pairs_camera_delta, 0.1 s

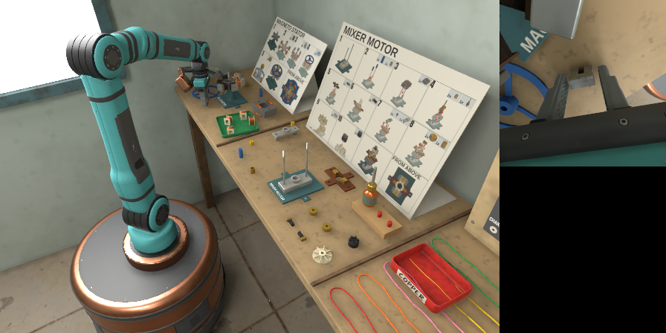R -197 -291 1631, 6 78 63, -10 63 -77, 40. Camera 802, -7 -78 -63

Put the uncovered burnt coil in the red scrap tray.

position x=+0 y=-18 z=-14
